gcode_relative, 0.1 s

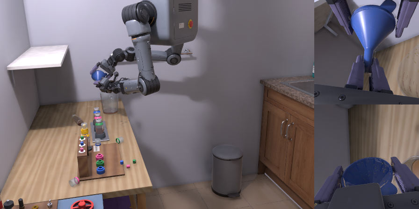R 574 -16 242, 66 33 -68, -38 -63 -68, 94. L 527 45 212, 98 -17 -7, -15 -55 -82, 16. Base. Camera -899 1491 717, 53 -79 -31, -84 -55 -3

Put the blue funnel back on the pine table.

T2 G91 G1 X0.0 Y0.0 Z0.0 A0.0 B0.0 C0.0 S11.8
